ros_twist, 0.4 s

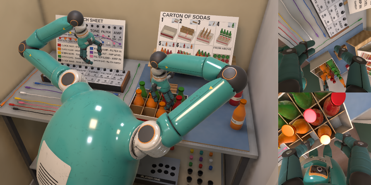R 333 -64 188, 10 -3 -99, 0 -100 3, 52, tips 0 -35 145, 12 34 146, -12 33 147. L 292 353 278, 28 -2 -96, 96 -4 28, 49, tips 0 34 145, 12 -32 147, -12 -33 146. Base. Camera -357 -602 955, 55 54 -63, 69 -72 -2

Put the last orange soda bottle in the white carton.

right_twist: {linear: {x: 0.103, y: -0.101, z: 0.083}, angular: {x: 0.02, y: 0.01, z: -0.13}}
right_gripper: {position: 0.058}
right_thumb: {thumb_x: 0.000, thumb_y: 0.000, thumb_z: 0.000}
right_index: {index_x: 0.000, index_y: 0.000, index_z: 0.000}
right_middle: {middle_x: 0.000, middle_y: 0.000, middle_z: 0.000}
left_twist: {linear: {x: 0.000, y: 0.000, z: 0.000}, angular: {x: 0.00, y: 0.00, z: 0.00}}
left_gripper: {position: 0.050}
left_thumb: {thumb_x: 0.000, thumb_y: 0.000, thumb_z: 0.000}
left_index: {index_x: 0.000, index_y: 0.000, index_z: 0.000}
left_middle: {middle_x: 0.000, middle_y: 0.000, middle_z: 0.000}
cmd_vel: {linear: {x: 0.000, y: 0.000}, angular: {z: 0.000}}
